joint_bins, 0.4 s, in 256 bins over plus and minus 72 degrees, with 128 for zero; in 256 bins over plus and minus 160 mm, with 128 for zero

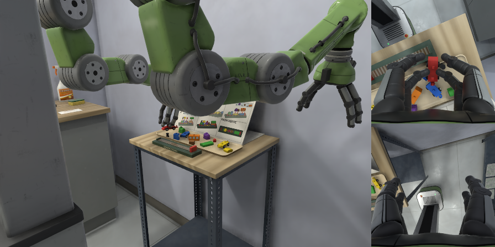R joints 13 11 64 44 127 149 -149, 592 -288 205, 14 9 -99, -19 -97 -11, 126, tips 18 -74 147, 18 74 147, -18 74 147, -18 -74 147. L joints 10 12 65 16 111 142 -3, 506 328 82, -33 15 -93, 41 91 0, 30, tips 18 23 147, 18 -23 147, -18 -14 144, -18 14 144. Torso joints 770. Base. Camera -179 -492 389, 67 68 -28, 70 -71 -4

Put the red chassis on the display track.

128 128 128 128 128 128 128 255 128 128 128 128 128 128 128 128 128 128 128 128 120 91 157 141 130 109 92 61 128 128 128 128 128 128 128 128 128 128 128 128 128 128 128 128
